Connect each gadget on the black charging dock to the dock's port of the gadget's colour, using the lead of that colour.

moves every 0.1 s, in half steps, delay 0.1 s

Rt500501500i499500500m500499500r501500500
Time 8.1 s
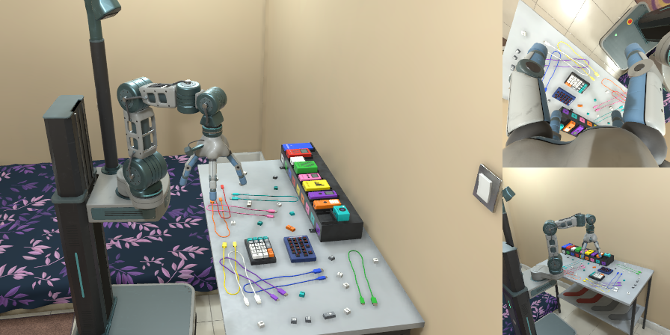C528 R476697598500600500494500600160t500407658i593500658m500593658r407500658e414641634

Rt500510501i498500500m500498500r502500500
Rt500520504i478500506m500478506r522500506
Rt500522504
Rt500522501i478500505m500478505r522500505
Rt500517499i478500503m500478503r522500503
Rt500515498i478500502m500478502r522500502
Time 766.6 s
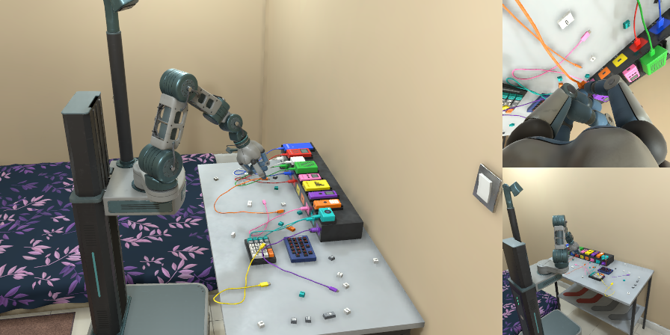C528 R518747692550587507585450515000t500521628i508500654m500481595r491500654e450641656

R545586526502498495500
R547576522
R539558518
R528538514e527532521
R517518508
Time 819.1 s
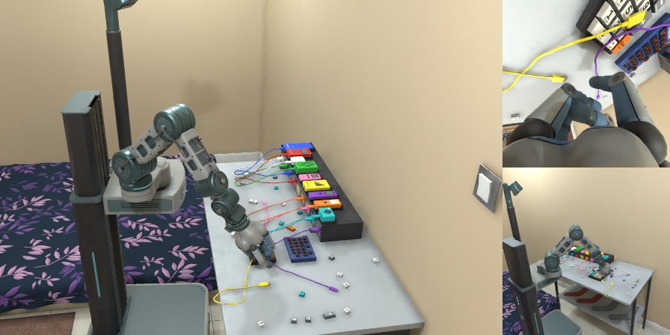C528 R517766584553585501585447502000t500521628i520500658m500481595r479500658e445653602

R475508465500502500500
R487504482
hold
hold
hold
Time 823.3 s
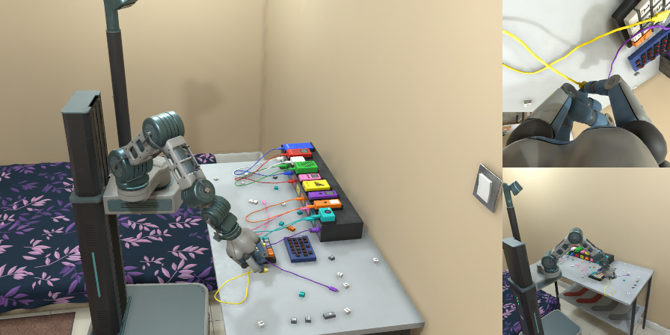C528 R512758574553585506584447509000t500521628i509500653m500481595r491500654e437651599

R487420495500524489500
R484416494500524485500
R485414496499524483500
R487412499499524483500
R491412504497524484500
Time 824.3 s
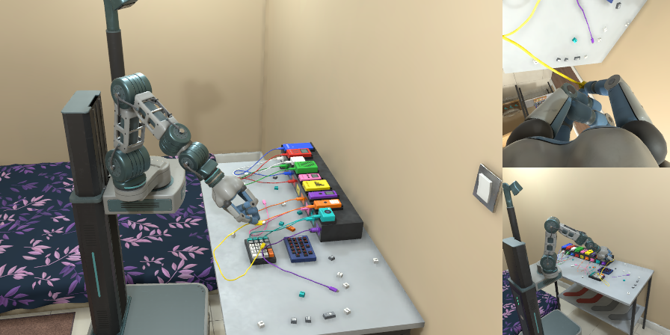C528 R509712575572564475561424479000t500521628i509500653m500481595r491500654e408633627

R511408530490520478500
R512410532491520480500e451502522
R516414535489518481500
R514420535490516483500
R517430534491510484500
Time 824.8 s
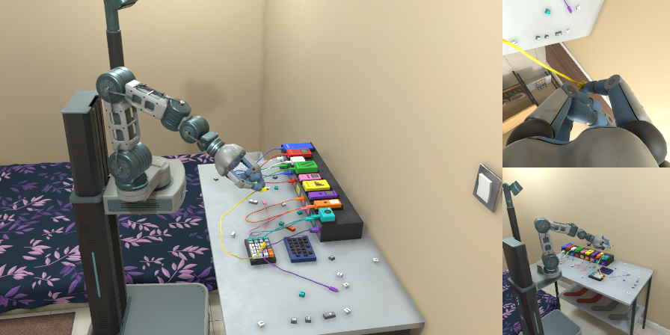C528 R512687583577547457541412477000t500521628i509500653m500481595r491500654e397633632

R517440532492504486500
R516442535492502488500
R517442538492502488500
R520444539492502488500
R519444537492502488500
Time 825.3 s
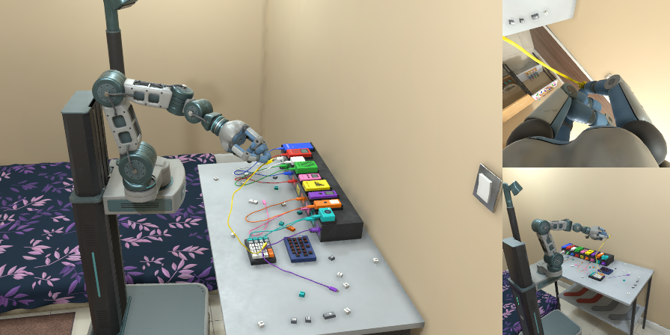C528 R516670592580534451529406482000t500521628i509500653m500481595r491500654e396635627

R520442535492502488500
R520442535492502488500e530494489
R519442529493502490500
R515442524493502490500
R517446519494500492500
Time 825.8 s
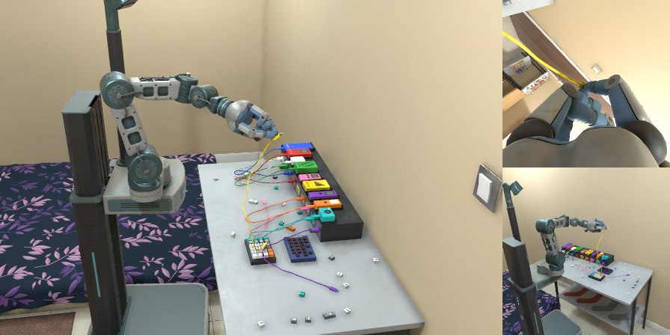C528 R521654601582523448520403488000t500521628i509500653m500481595r491500654e403634624

R516448517494498492500
R514446511494496492500
R513444509494496492500
R514444507497496493500
R514444507497498493500
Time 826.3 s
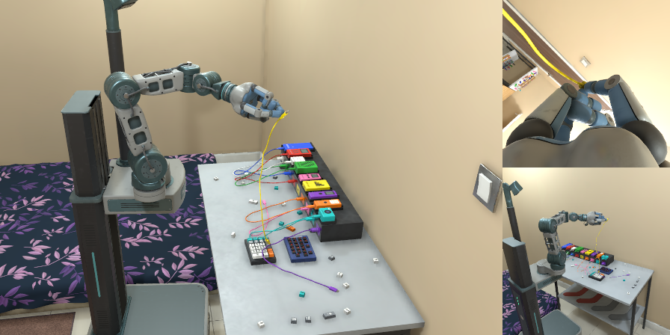C528 R525640604585515449513401493000t500521628i509500653m500481595r491500654e406634624

R513444505494498492500
R513446505494496492500
R514444507496496491500
R511446506497498493500
R511452506497498493500
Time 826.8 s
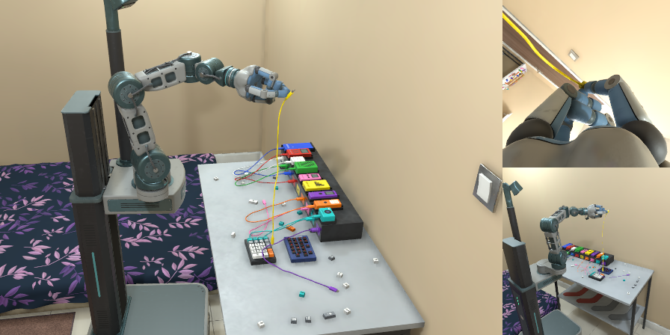C528 R529625606587507451506400497000t500521628i509500653m500481595r491500654e410634625

R509462505498498495500
R505478502498498496500
hold
hold
hold
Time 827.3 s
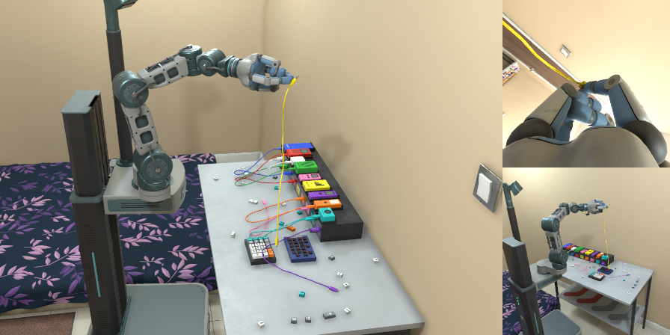C528 R530618607588504452504400498000t500521628i509500653m500481595r491500654e411634625

hold
hold
hold
hold
hold
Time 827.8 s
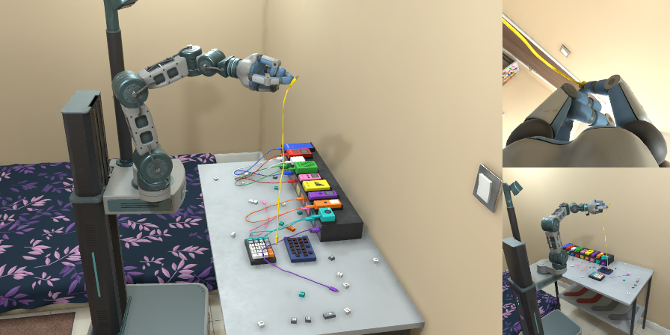C528 R530618607588504452503400498000t500521628i509500653m500481595r491500654e411634625

hold
hold
hold
hold
hold
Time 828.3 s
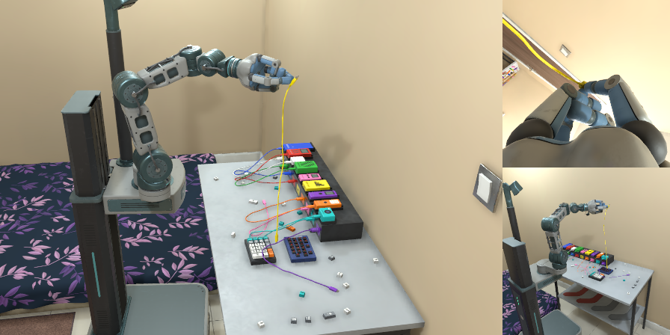C528 R530618607588504452503400498000t500521628i509500653m500481595r491500654e411634625

hold
hold
hold
hold
hold
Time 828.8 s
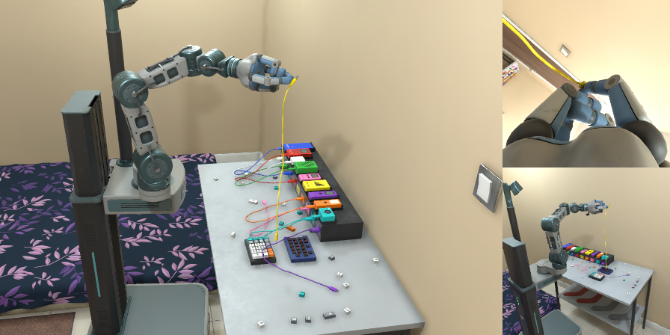C528 R530618607588504452503400498000t500521628i509500653m500481595r491500654e411634625

hold
hold
hold
hold
hold
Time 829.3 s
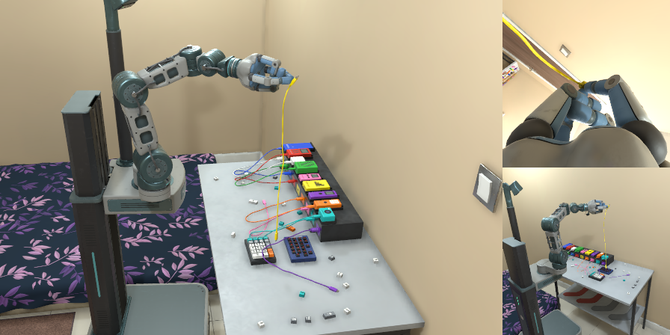C528 R530618607588504452503400498000t500521628i509500653m500481595r491500654e411634625

hold
hold
hold
hold
hold
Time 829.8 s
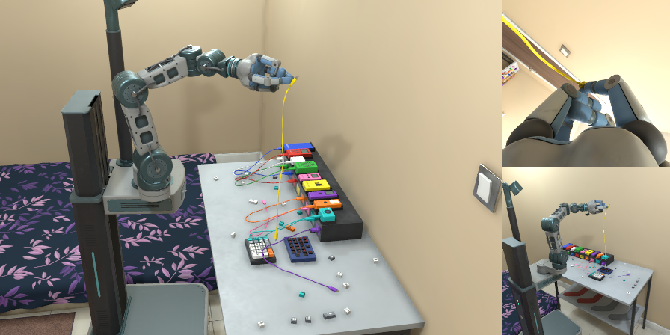C528 R530618607588504452503400498000t500521628i509500653m500481595r491500654e411634625

hold
hold
hold
hold
hold
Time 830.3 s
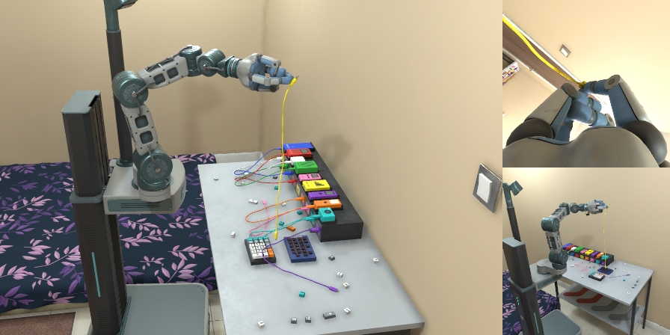C528 R530618607588504452503400498000t500521628i509500653m500481595r491500654e411634625

hold
hold
hold
hold
hold
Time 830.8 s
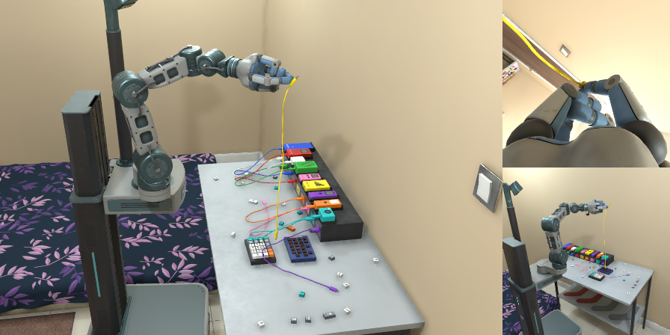C528 R530618607588504452503400498000t500521628i509500653m500481595r491500654e411634625

R502500504
R504500514
R510500526
R514500535
R514500540
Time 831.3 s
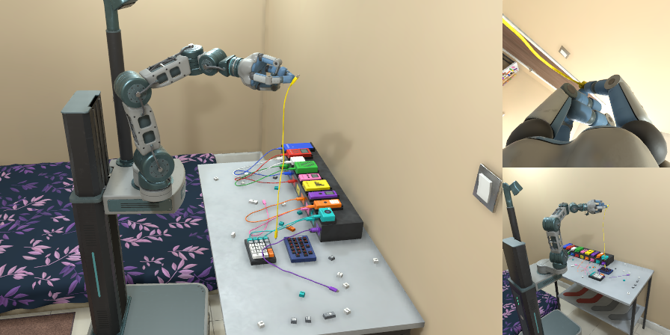C528 R532618610588504452503400498000t500521628i509500653m500481595r491500654e413634625

R515498544500496500500
R517498552500490500500
R517498558500484500500
R519498566500480500500
R518496575500476500500e503500503
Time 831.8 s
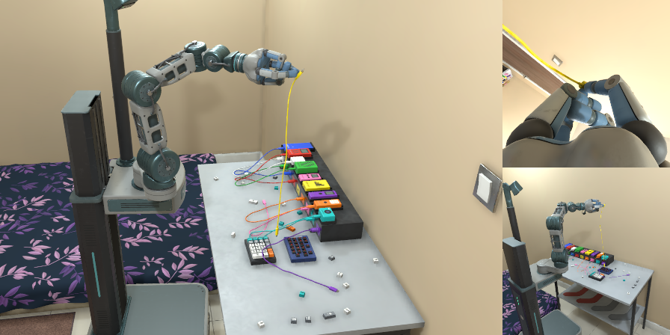C528 R537618626592504462504400498000t500521628i509500653m500481595r491500654e420633626

R520496583500474500500e507500506
R519496590500476500500e516498506
R520498598500476500500e523498507
R519500605500474500500
R515498605500474500500
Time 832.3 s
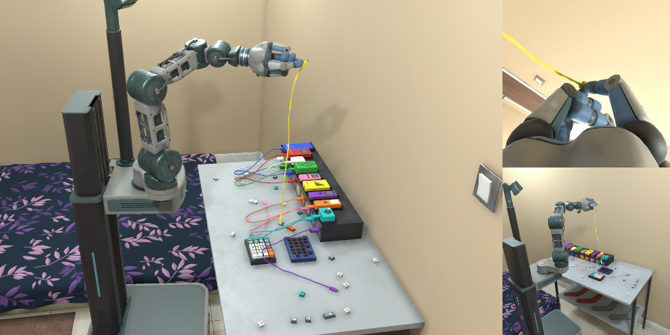C528 R542617652599504484504400499000t500521628i509500653m500481595r491500654e425633628

R511498607500474500500
R508500606500476500500
R503502604499476498500
R500502603499476498500
R494504599500476500500
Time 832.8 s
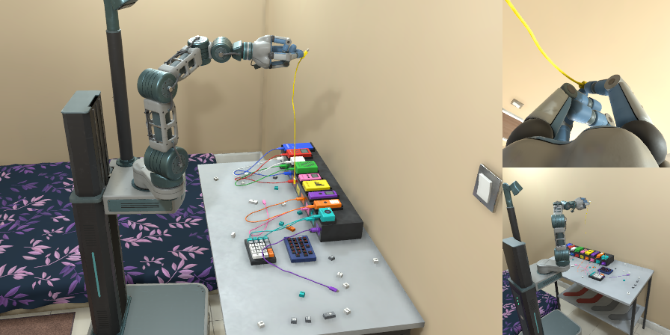C528 R544617680600504506504400501000t500521628i509500653m500481595r491500654e432633633

R493506595500478500500
R489510588500480500500
R489512582500480500500
R488512571500482500500
R487514563500482500500e501500513
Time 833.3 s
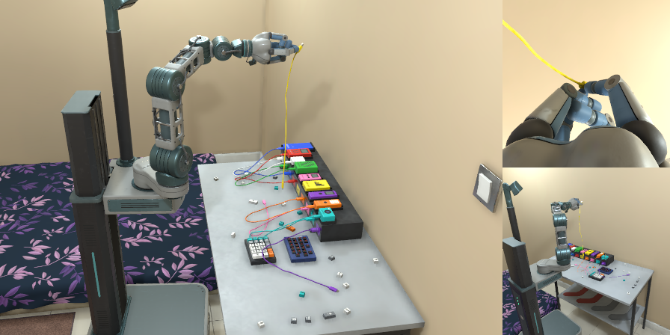C528 R541620704597504524504400501000t500521628i509500653m500481595r491500654e437633637

R488518556500484500500
R486524548500486500500
R488534543500490500500
R489542538
R486544533
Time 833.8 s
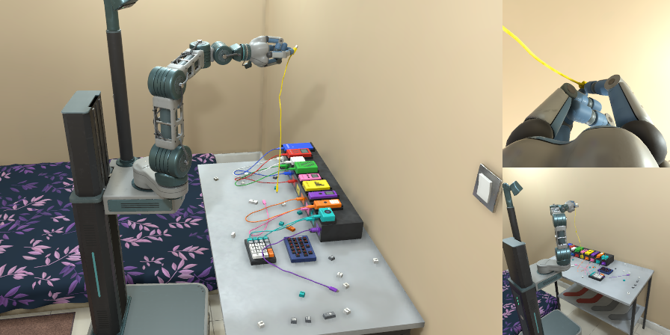C528 R538627717594504533504400501000t500521628i509500653m500481595r491500654e438633640

R486542528e516500515
R490526518
hold
hold
hold
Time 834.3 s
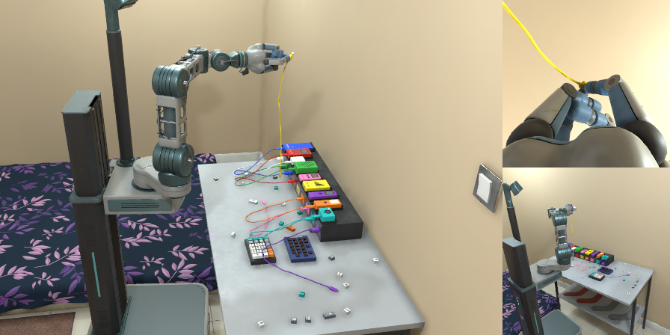C528 R536633721594504534504400501000t500521628i509500653m500481595r491500654e440633642

hold
hold
hold
hold
hold
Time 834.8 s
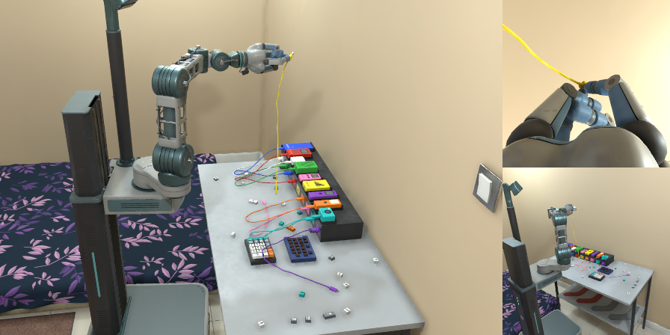C528 R536633721594504533504400501000t500521628i509500653m500481595r491500654e440633642

hold
hold
hold
hold
hold
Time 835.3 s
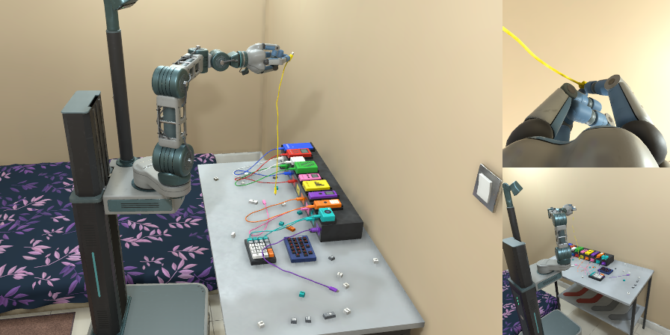C528 R536633721594504533504400501000t500521628i509500653m500481595r491500654e440633642

hold
hold
hold
hold
hold
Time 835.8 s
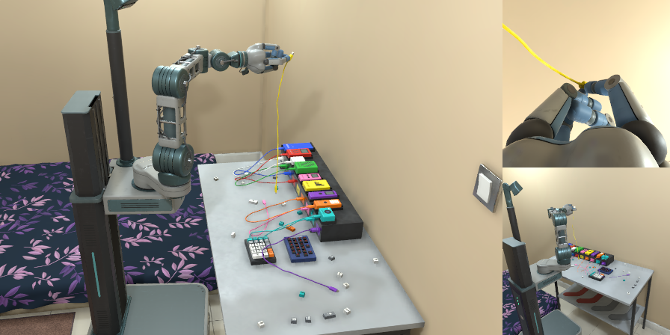C528 R536633721594504533504400501000t500521628i509500653m500481595r491500654e440633642

hold
hold
hold
hold
hold
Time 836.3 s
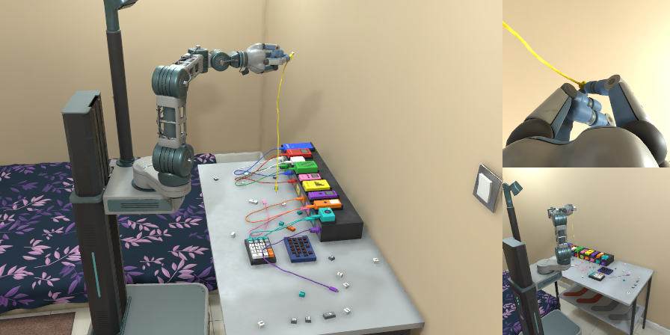C528 R536633721594504533504400501000t500521628i509500653m500481595r491500654e440633642

hold
hold
hold
hold
hold
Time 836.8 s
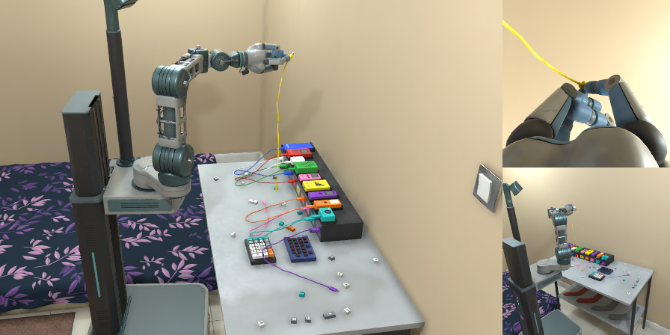C528 R536633721594504533504400501000t500521628i509500653m500481595r491500654e440633642

hold
hold
hold
hold
hold
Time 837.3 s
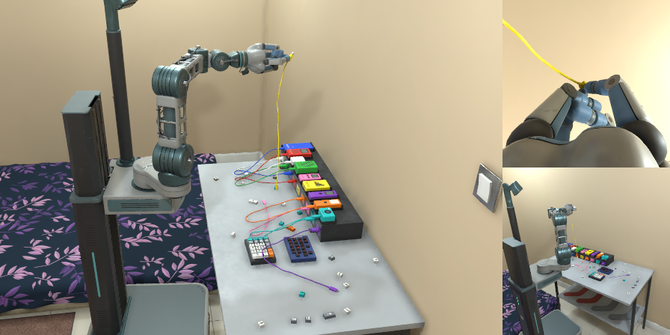C528 R536633721594504533504400501000t500521628i509500653m500481595r491500654e440633642

hold
hold
hold
hold
hold
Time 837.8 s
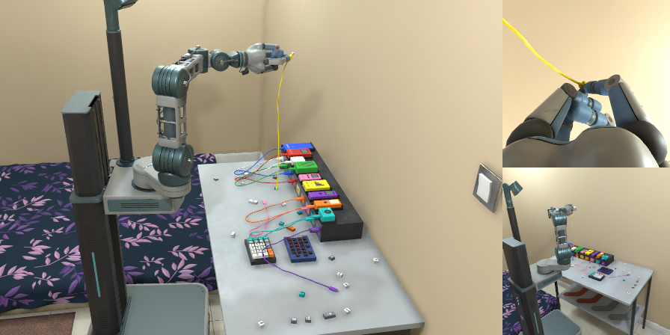C528 R536633721594504533504400501000t500521628i509500653m500481595r491500654e440633642

hold
hold
hold
hold
hold
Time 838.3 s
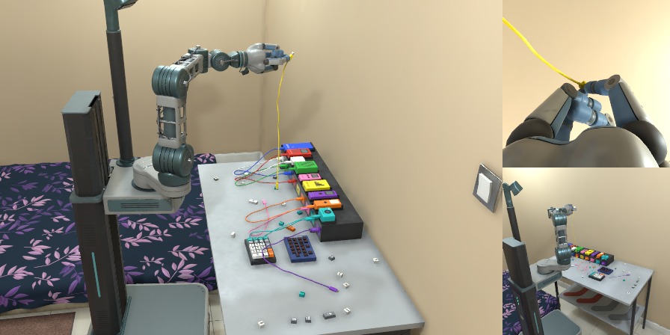C528 R536633721594504533504400501000t500521628i509500653m500481595r491500654e440633642

hold
hold
hold
hold
hold
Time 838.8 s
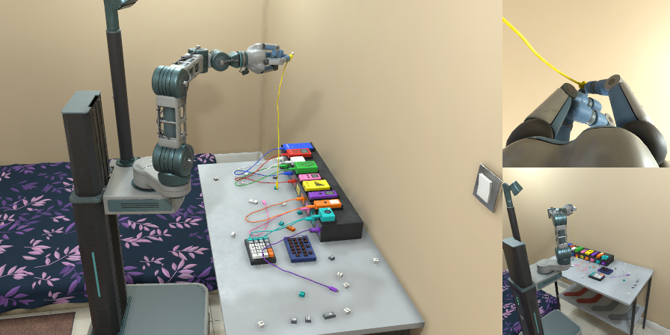C528 R536633721594504533504400501000t500521628i509500653m500481595r491500654e440633642

hold
hold
hold
hold
hold
R497506512
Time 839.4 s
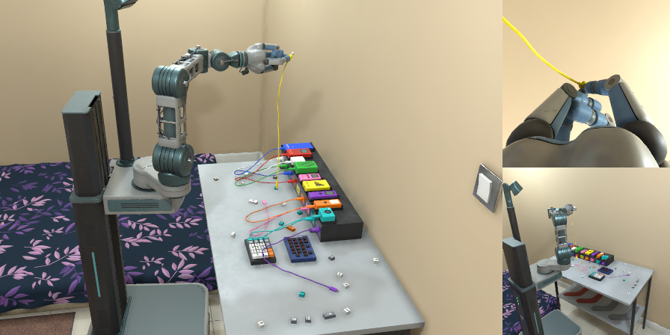C528 R536633721594504533504400501000t500521628i509500653m500481595r491500654e440633642

R494512525499498503500
R491514535499496503500
R491514533499496503500e518500516
R492516526499496503500
R495522522498498505500
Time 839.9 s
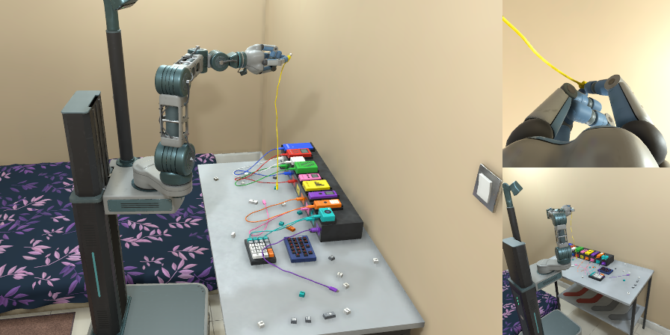C528 R534636728593506536505400502000t500521628i509500653m500481595r491500654e443633645

R495526513499500507500
R494530507497500508500
R496532502496500506500
R496530500497500508500
R489534500496500511500
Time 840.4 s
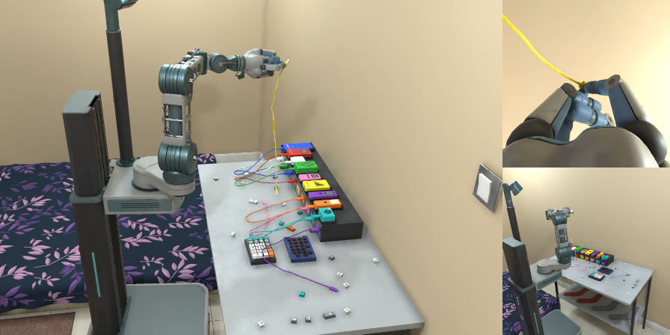C528 R533644730592512536511401505000t500521628i509500653m500481595r491500654e443633647

R484540503494500516500
R477546504493500519500e508498499
R472548502492500521500e511498500
R472550502492500521500e509500500
R470552501490500522500e512500501
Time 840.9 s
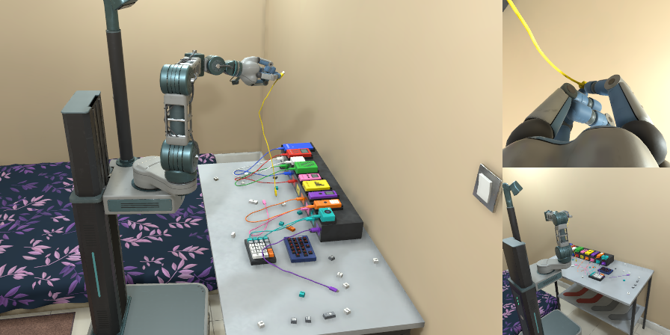C528 R527656730589528535526404510000t500521628i509500653m500481595r491500654e445633647

R467556500490500526500
R466562498489502529500
R461570496487504534500
R455576494484504538500
R455580494483504541500
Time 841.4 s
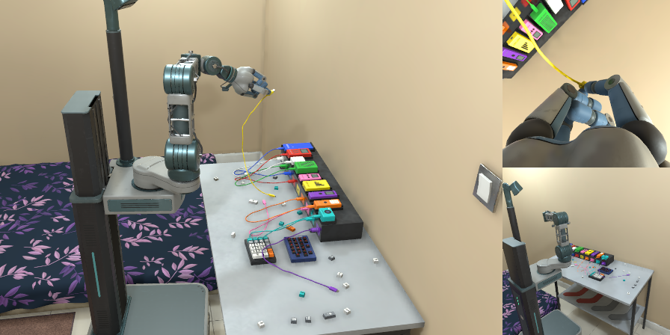C528 R517673730579554530550416519000t500521628i509500653m500481595r491500654e446633649

R455580492486504542500
R457582493486504542500
R464584492484504542500
R472588491485504544500
R482590489488504541500
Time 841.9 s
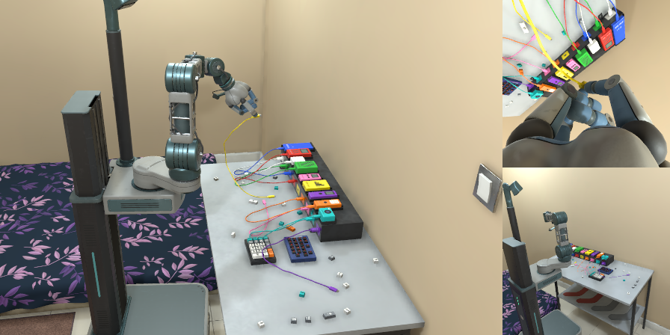C528 R505697727554582517578443526000t500521628i509500653m500481595r491500654e448633654

R491594484494504525500
R497596484499506507500
R508596483503506497500
R519594483503506492500
R527594481503506492500
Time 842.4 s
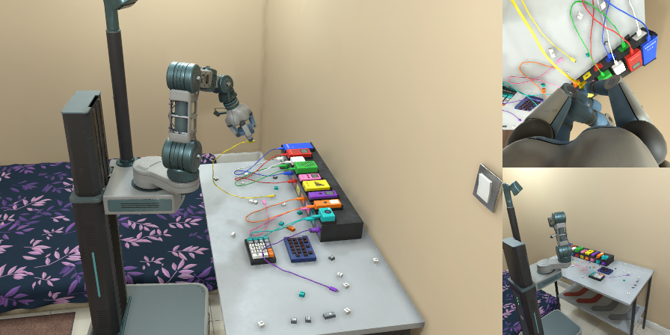C528 R504722723544589511586455523000t500521628i509500653m500481595r491500654e449634659

R530592484504506489500
R534590487504506489500
R538590492502506490500e522534558
R545590497502506495500
R547588501503504497500
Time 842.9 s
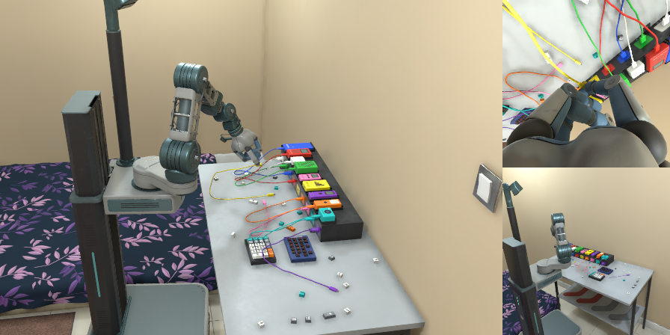C528 R513747720551585509584448517000t500521628i509500653m500481595r491500654e455642674

R550584508501504497500
R547576512
R538556511502502499500
R527536507
R515518504
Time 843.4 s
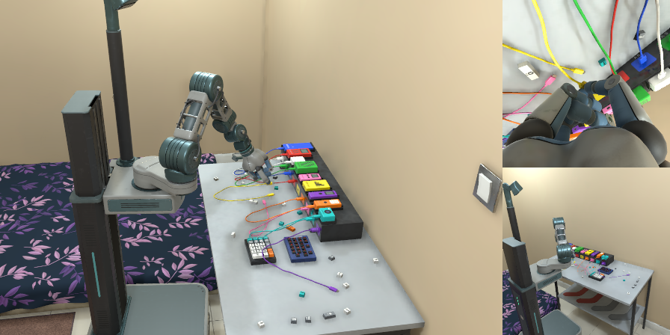C528 R524766721552585508584448514000t500521628i509500653m500481595r491500654e466652686

R505506502
hold
hold
hold
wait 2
R498490496500490500500
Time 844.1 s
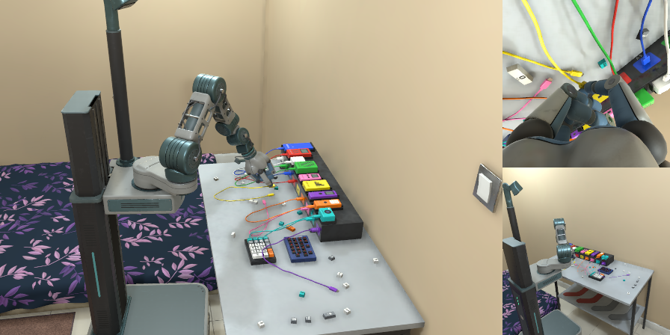C528 R526768722552585509584447514000t500521628i509500653m500481595r491500654e467653687

R498484490500480500500
R497494488500482500500
R499508492
R501518497
R501520497500498500500
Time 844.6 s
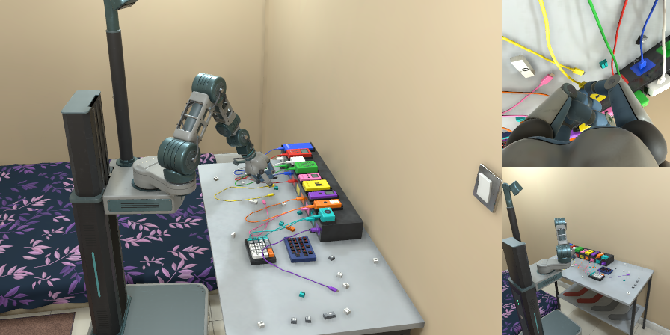C528 R525768720551585514582447523000t500521628i509500653m500481595r491500654e467652683

R499520498
R498520501
R498520501
R500520500
R500518500
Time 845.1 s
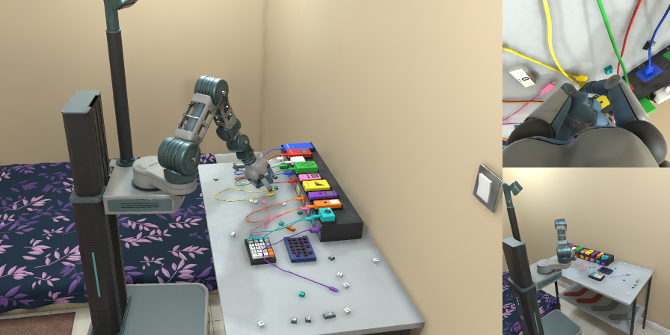C528 R525773720551585515582447524000t500521628i509500653m500481595r491500654e469655686

R500516500
R500510500
R500504500
hold
hold
Ri508500500r492500500
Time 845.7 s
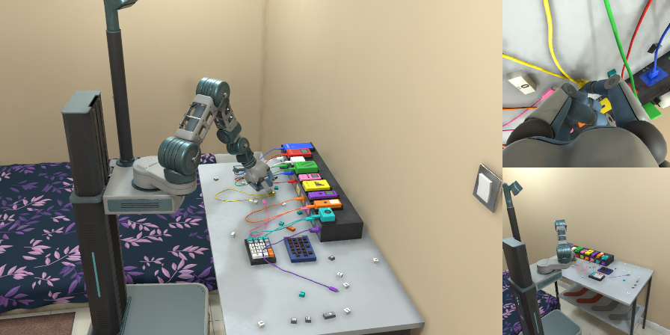C528 R525776720551585515582447524000t500521628i509500653m500481595r491500654e470657687

hold
Ri508500500r492500500
Ri512500502r488500502
Ri507500503r493500503
Ri504500504r496500504
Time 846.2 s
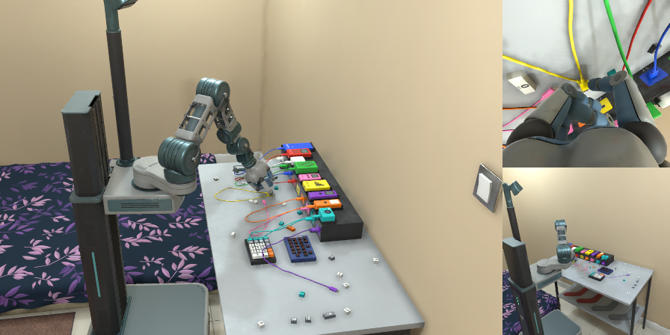C528 R525776720551585515582447524000t500521628i520500654m500481595r479500654e470657687

Ri500500503r500500503
hold
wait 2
Ri508500501r492500501
Ri508500500r492500500
Ri507500500
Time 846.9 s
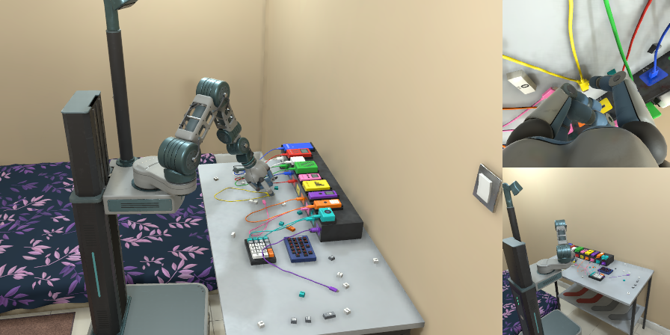C528 R525776720551585515582447524000t500521628i523500658m500481595r476500658e470657687

hold
Rr499500500
hold
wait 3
R497502503500516500500
R494504505500530500500
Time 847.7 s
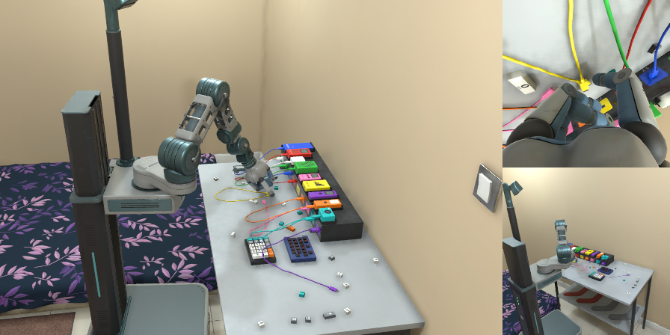C528 R525776720551585513583447520000t500521628i528500657m500481595r471500657e469657688

R493504508500536500500
R493506503500536500500
R495506504500536500500
R494504505500536500500
R494504505499534498500
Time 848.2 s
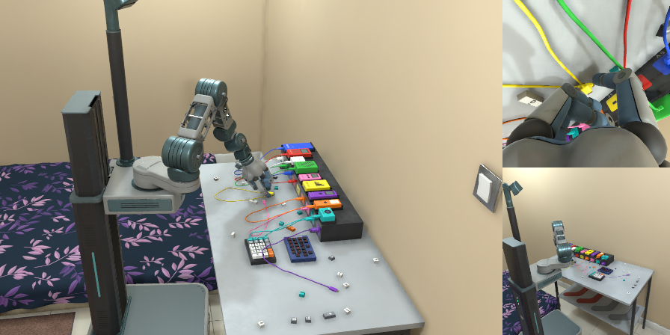C528 R523777721552585496585448492000t500521628i528500657m500481595r471500657e467660697

R495504504499530498500e495518524
R497504503500518500500
R500500500500508500500
hold
hold
